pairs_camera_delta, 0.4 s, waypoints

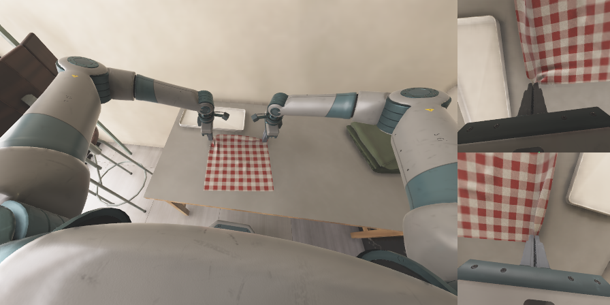R 192 -70 818, 0 43 90, 2 -90 43, 2. L -98 -80 821, -2 43 90, 0 90 -43, 2. Base. Head 8 58. Camera 696, 0 -53 -85

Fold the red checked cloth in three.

R: position x=-1 y=+5 z=-33 rotation rx=+9.6 ry=+0.0 rz=+0.0 grip=-2 | L: position x=-6 y=+8 z=-32 rotation rx=+9.6 ry=+1.6 rz=+0.4 grip=-2 | base forward=+0 left=+0 turn_left=+0.0
